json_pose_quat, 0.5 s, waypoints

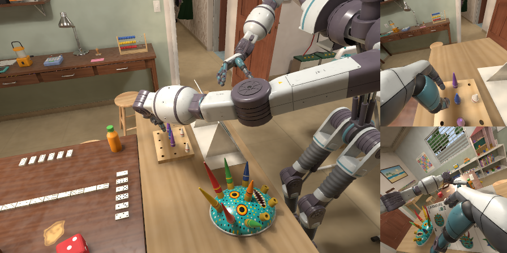R 382 -283 1077, -1 91 -42, 100 2 1, 119, tips 21 -14 152, 30 130 154, 6 130 154. L 773 -269 869, -32 -1 -95, -33 94 10, 14, tips 21 -34 153, 23 -82 155, 9 -54 93. Base. Camera 763 661 1541, -12 -79 -60, -98 18 -4
{"right": {"position": [0.382, -0.283, 1.077], "rotation": [0.382, -0.590, -0.603, -0.378], "gripper": 0.119, "thumb": [0.021, -0.014, 0.152], "index": [0.030, 0.130, 0.154], "middle": [0.006, 0.130, 0.154]}, "left": {"position": [0.773, -0.269, 0.869], "rotation": [0.161, 0.176, -0.971, -0.023], "gripper": 0.014, "thumb": [0.021, -0.034, 0.153], "index": [0.023, -0.082, 0.155], "middle": [0.009, -0.054, 0.093]}, "base": [0.000, 0.000, 0.000]}

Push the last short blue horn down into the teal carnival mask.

{"right": {"position": [0.382, -0.283, 1.076], "thumb": [0.021, -0.013, 0.152], "middle": [0.006, 0.130, 0.155]}, "left": {"position": [0.744, -0.269, 0.841], "rotation": [0.161, 0.180, -0.970, -0.023], "gripper": 0.013, "thumb": [0.021, -0.035, 0.153], "index": [0.023, -0.081, 0.155], "middle": [0.009, -0.055, 0.092]}}
